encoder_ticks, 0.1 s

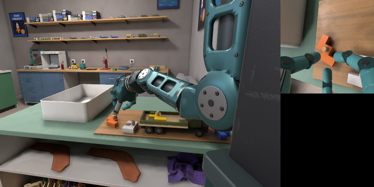R joints -15 -10 105 44 -24 124, 485 151 98, 58 22 -79, -60 -54 -59, 28, tips 0 -23 152, 19 11 153, -20 11 153. Torso joints 759. Base. Camera -162 183 329, 95 -18 -26, -19 -98 -1
1878,1931,3242,2548,1771,3465,28,0,-23,152,19,11,153,-20,11,153,759,0,0,2048

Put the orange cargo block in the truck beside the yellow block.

1859,1926,3217,2615,1833,3404,28,0,-23,152,19,11,153,-19,12,153,759,0,0,2048
